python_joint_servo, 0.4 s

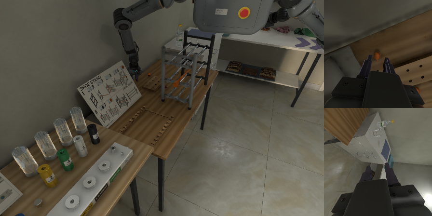R joints 2 55 -2 121 -48 -13 -28, 520 -253 468, 67 55 -50, 37 34 87, 40. L joints -17 67 -32 76 -28 -16 115, 232 600 67, 13 12 -98, 68 -73 0, 36. Torso joints 624. Base. Camera -1055 100 862, 77 16 -62, 21 -98 0
right.servo_j([0.042, 0.960, -0.032, 2.106, -0.837, -0.219, -0.490])
right.gripper.move(0.040)
left.servo_j([-0.290, 1.166, -0.566, 1.325, -0.485, -0.271, 1.999])
left.gripper.move(0.036)
torso.move(0.624)
base.move(0.000, 0.000, 0.000)

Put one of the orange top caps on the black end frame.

left.servo_j([-0.215, 1.078, -0.589, 1.190, -0.488, -0.253, 1.926])
